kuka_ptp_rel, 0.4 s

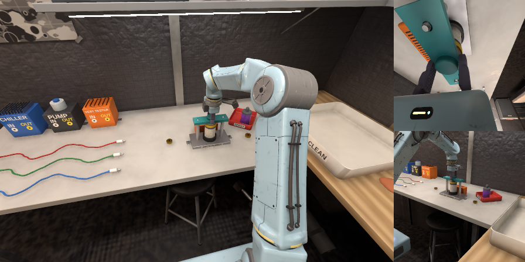R joints 21 33 27 84 -37 79 -103, 608 -30 978, 0 1 -100, -100 1 0, 43. Torso joints 428. Base. Head -12 40. Camera 23 166 1426, 75 -16 -64, -21 -98 0

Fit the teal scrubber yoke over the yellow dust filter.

PTP_REL {A1 -0.03, A2 0.44, A3 -0.10, A4 0.82, A5 0.25, A6 -1.49, A7 0.78}
GRIP(33.6)
